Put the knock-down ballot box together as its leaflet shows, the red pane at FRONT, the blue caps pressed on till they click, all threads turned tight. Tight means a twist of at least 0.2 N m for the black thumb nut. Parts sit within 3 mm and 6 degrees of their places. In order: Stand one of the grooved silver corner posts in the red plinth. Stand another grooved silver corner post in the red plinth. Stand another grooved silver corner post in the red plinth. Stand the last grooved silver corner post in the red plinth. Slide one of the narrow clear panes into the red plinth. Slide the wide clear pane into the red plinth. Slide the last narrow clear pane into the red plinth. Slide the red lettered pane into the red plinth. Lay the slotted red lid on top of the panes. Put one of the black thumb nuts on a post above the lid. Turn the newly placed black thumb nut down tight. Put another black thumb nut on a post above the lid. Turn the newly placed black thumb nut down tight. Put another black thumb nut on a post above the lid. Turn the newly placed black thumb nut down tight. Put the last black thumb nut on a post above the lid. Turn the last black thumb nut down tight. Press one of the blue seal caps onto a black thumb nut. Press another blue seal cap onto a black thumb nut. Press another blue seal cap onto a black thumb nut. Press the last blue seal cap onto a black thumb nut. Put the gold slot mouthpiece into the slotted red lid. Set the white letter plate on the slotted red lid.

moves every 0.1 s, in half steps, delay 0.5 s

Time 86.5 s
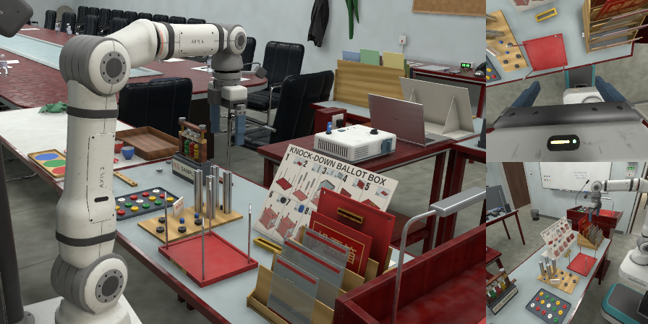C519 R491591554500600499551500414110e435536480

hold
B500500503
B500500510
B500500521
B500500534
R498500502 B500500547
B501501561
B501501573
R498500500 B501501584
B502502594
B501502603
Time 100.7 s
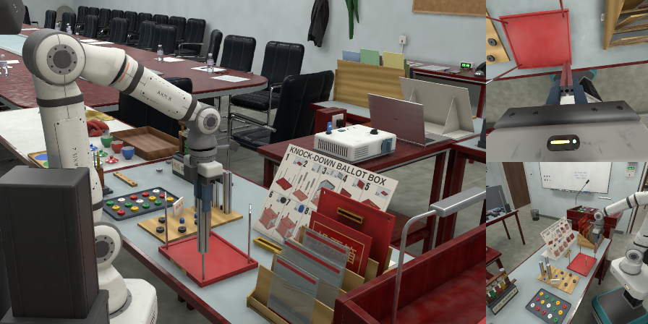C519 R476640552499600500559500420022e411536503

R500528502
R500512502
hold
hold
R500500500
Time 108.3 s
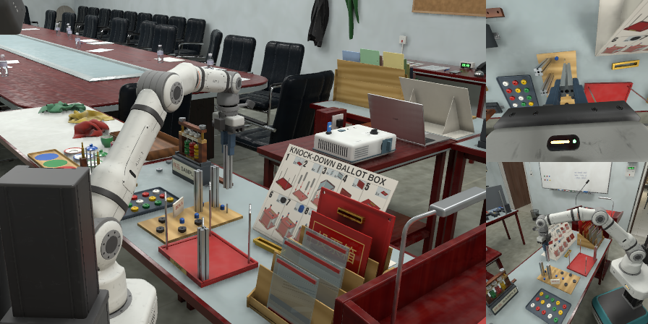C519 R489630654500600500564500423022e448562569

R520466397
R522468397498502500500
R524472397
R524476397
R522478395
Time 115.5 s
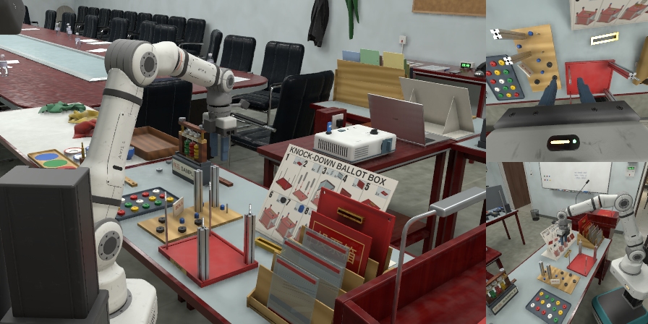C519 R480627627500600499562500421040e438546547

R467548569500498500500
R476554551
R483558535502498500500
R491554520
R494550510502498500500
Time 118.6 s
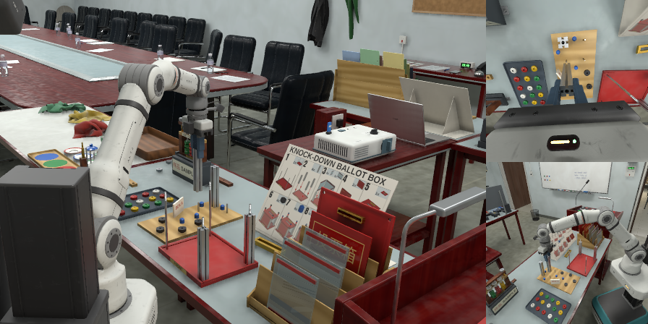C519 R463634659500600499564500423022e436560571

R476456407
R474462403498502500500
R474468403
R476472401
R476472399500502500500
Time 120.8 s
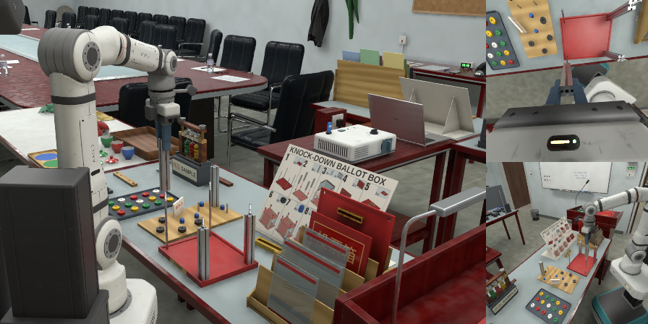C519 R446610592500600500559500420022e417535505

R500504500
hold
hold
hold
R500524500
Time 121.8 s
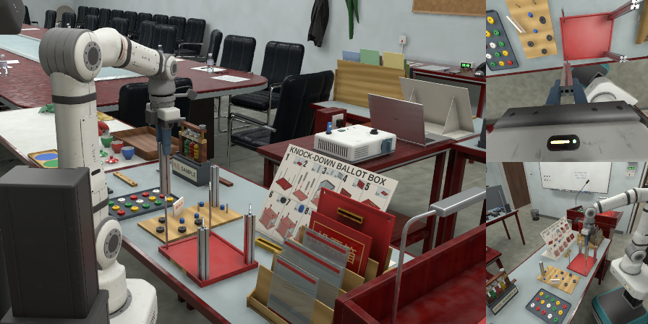C519 R446614592500600500559500420022e417535506

R500564500
R500564500
R500564500
R500562500
R500560500
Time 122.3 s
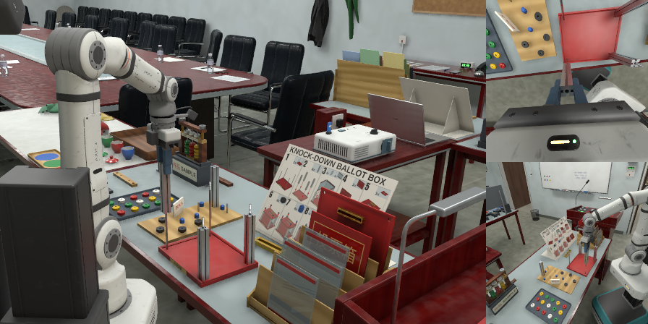C519 R446631592500600500559500420022e419535512

R500558500
R500544500
R500526500
R500512500
hold
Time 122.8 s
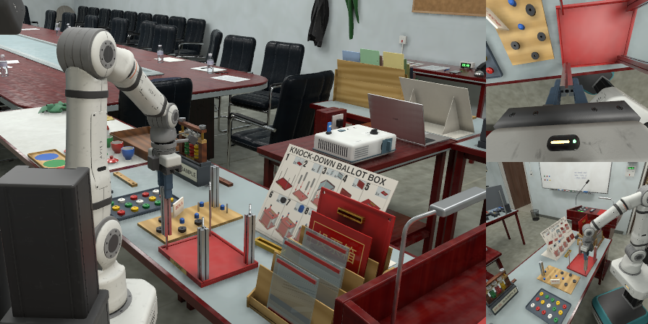C519 R446649592500600500559500420022e422536521

hold
R500500500500500500518
hold
hold
hold
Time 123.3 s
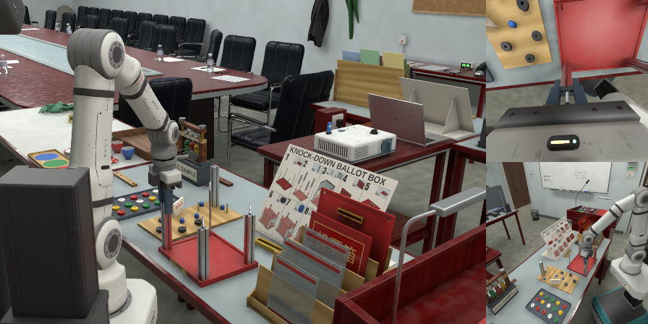C519 R446657592500600500559500420022e423537526

R500494500
R500466500
R500438500
R500424498
R500426500
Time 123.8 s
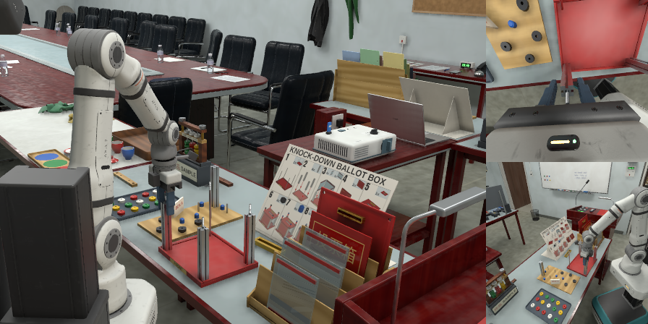C519 R446657592500600500559500420040e423537526

R502438506
R504450512
R509460524498498500500
R513464535
R522466559500498500500
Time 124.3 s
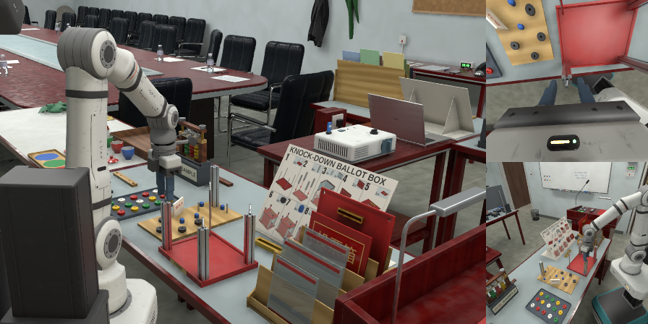C519 R446642592500600500559500420040e420536516

R531466579
R536474595500498500500
R538484601
R540490604500498500500
R540494604
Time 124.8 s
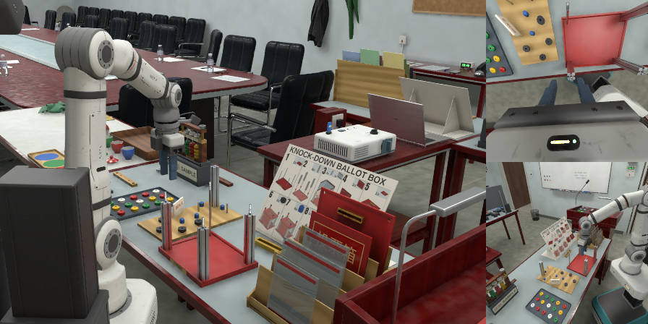C519 R449631600500600499560500420040e421536519

R540500604
R540504604502498500500
R540508604
R540516604
R540526602500498500500
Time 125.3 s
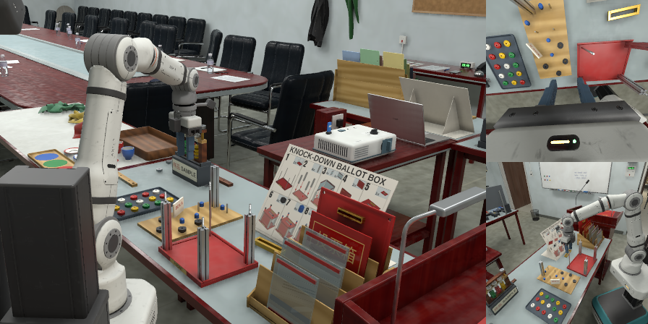C519 R460626627500600499562499421040e430543543

R538536597
R533546583502498500500
R527552565
R518558545502498498500
R511560530
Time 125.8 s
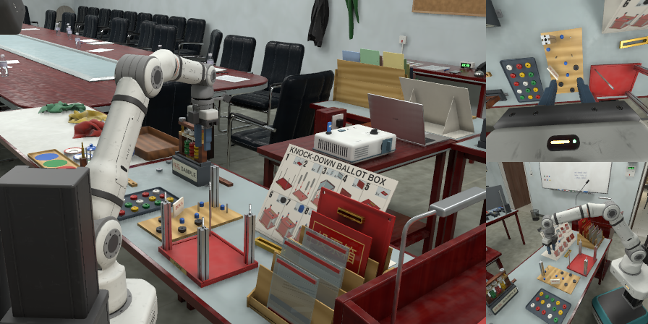C519 R470629656499600498563499422040e439560569

R505556516502498500500
R502550506
R502544502
R500538500
R500536498
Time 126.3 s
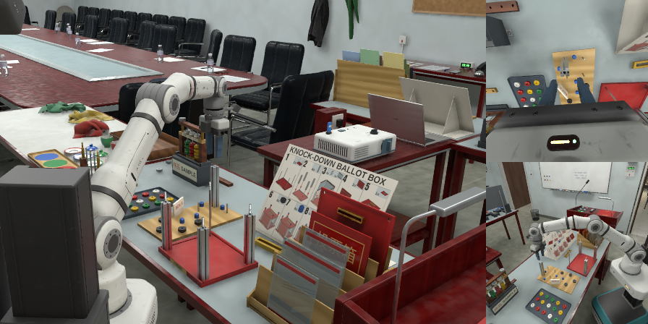C519 R476644672500600499564499423040e445578585

R500532500
R500522500
hold
hold
hold
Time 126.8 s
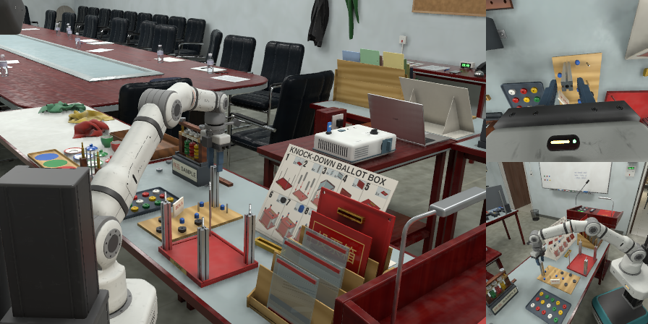C519 R477656672499600499565500424040e446580587

R500500500500500500460
hold
hold
hold
hold
hold
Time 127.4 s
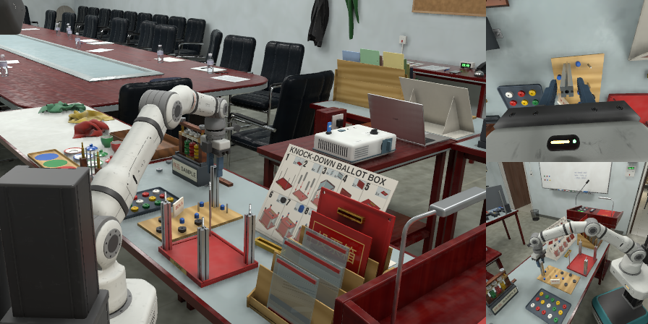C519 R477659672499600499565500424040e446581587

R500494500
R500470500
R500438500
R500412498
R500400494
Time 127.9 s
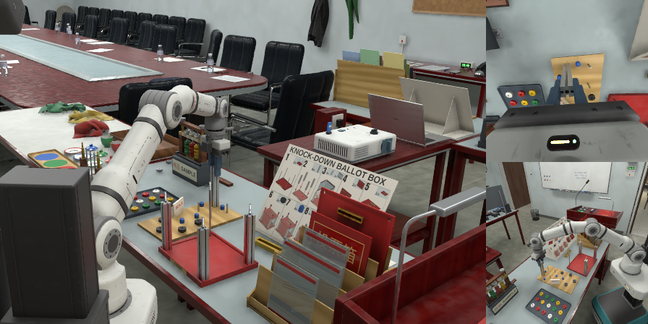C519 R477659672500600499565500424022e446581587

R499396482500502500500
R499400468
R500406450500502500500
R499418434500504500500
R499430420
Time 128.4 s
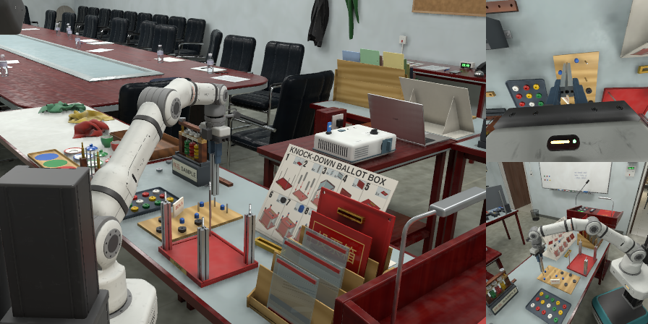C519 R477642672500600500565500424022e445578585

R498438412498502500500
R500448406498502500500
R500458404
R498462400500502500500
R498466400
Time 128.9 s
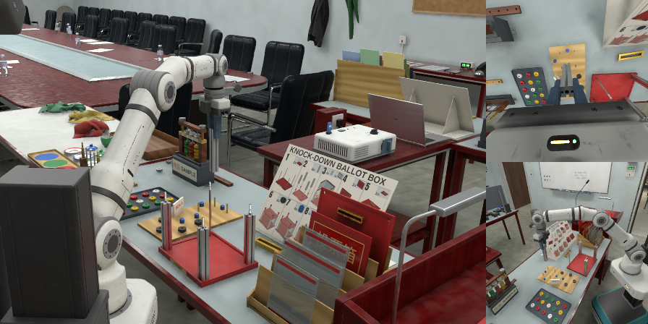C519 R477618658500600500563500422022e442562571

R500476406498502500500
R501486416
R499498436498502500500
R500508452
R501524472500502500500
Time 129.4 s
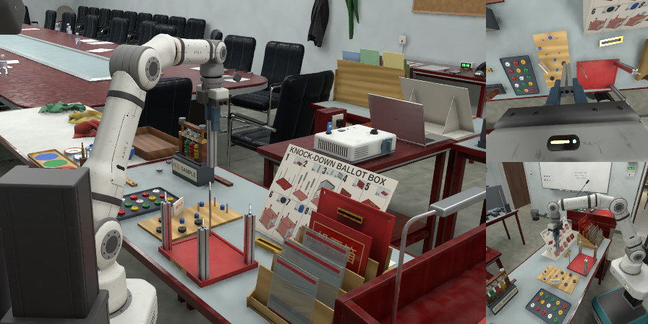C519 R477607631500600500561500421022e436545547

R499532484
R500522494
hold
hold
R500500500
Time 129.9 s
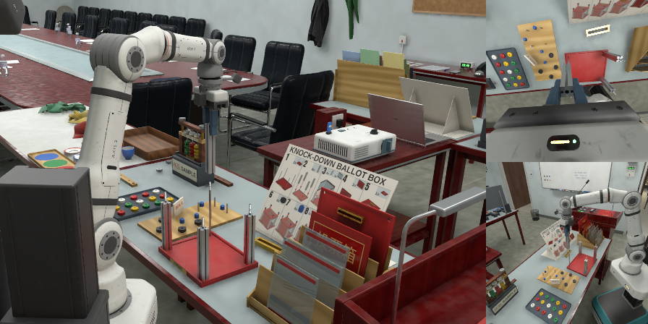C519 R477608615500600499560500420022e432540534

hold
R500504500
R500508500
R500510500
R500508500
R500508500
